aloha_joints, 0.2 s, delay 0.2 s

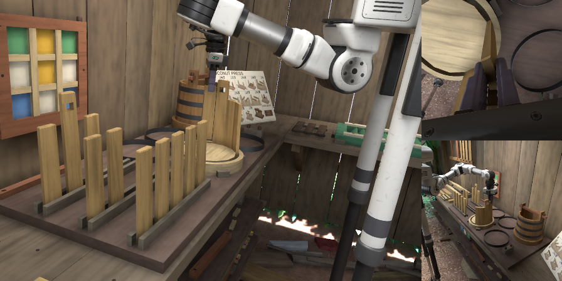R joints -27 107 87 111 74 85 -107, 637 -240 263, 2 -4 -100, 38 -93 5, 12. Torso joints 687. Base. Camera 277 889 430, 28 -92 -29, -94 -32 10
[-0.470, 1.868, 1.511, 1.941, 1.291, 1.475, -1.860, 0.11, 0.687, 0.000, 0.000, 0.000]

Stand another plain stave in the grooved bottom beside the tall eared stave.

[-0.468, 1.859, 1.526, 1.949, 1.305, 1.463, -1.866, 0.00, 0.687, 0.000, 0.000, 0.000]
